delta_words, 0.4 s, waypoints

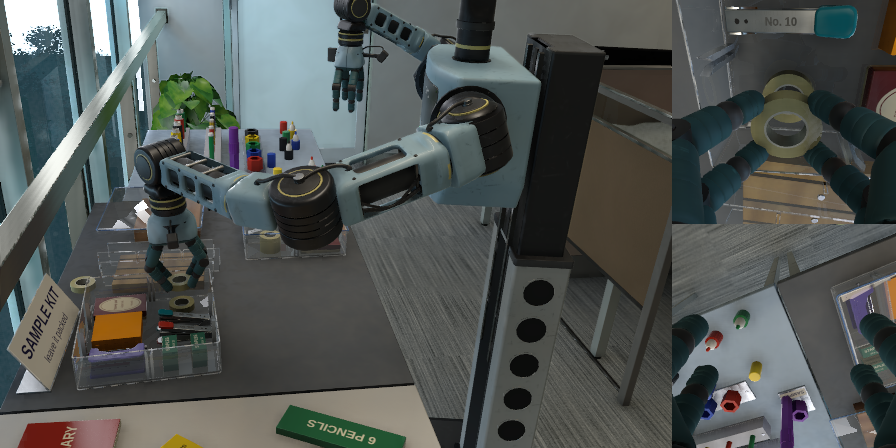R 45 390 1547, 0 100 0, -21 0 -98, 90, tips 19 -53 131, 19 53 131, -19 53 131, -19 -53 131. L -256 585 1001, 7 100 1, -97 7 -24, 24, tips 19 21 130, 19 -19 130, -19 -18 130, -19 21 130. Base. Camera 1451, 2 42 91, 100 -4 0

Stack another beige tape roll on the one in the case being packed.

R right 0t500500500m500500500r500499500 L down 30 away 1 close 15t499492498i501512496m501512496r501488496 B500500500
